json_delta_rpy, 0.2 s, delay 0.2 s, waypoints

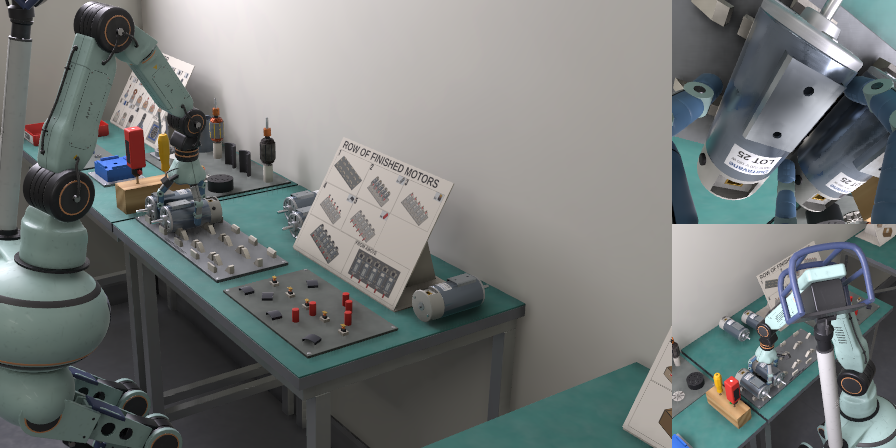R 325 130 850, 0 12 -99, 0 99 12, 106, tips 0 -62 147, 51 32 147, -51 32 147. Base. Camera -626 -2040 1722, 51 78 -36, 84 -54 0

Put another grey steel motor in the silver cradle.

{"arm": {"position": {"x": 0.3, "y": 1.0, "z": 22.5}, "rotation": {"roll": -0.7, "pitch": 0.2, "yaw": 0.1}, "grip": 0.80, "thumb": {"thumb_x": 0.0, "thumb_y": -1.0, "thumb_z": -1.0}, "index": {"index_x": 4.0, "index_y": 0.0, "index_z": -1.0}, "middle": {"middle_x": -4.0, "middle_y": -1.0, "middle_z": -1.0}}, "base": {"forward": -0.1, "left": -0.2, "turn_left": 0.0}}
